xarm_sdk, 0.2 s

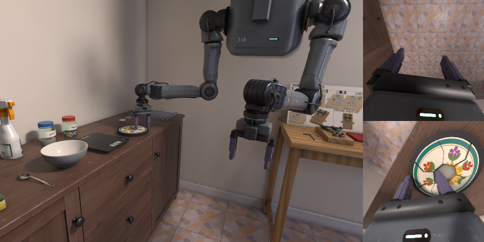R 222 -549 831, 0 0 -100, 87 -48 0, 59. L 454 95 905, 0 0 -100, 0 100 0, 94. Base. Camera 1053 193 1171, -84 -48 -26, -51 86 5
right.set_servo_cartesian([221.8, -549.2, 831.4, 179.8, 0.2, 61.0])
right.set_gripper_position(534)
left.set_servo_cartesian([454.5, 95.4, 905.3, 180.0, 0.0, -180.0])
left.set_gripper_position(850)
base.move(0.0, 0.0, 0.0)

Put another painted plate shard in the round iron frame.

right.set_servo_cartesian([221.7, -549.3, 831.7, 179.9, 0.2, 61.0])
right.set_gripper_position(609)
base.move(0.0, 0.1, 0.0)
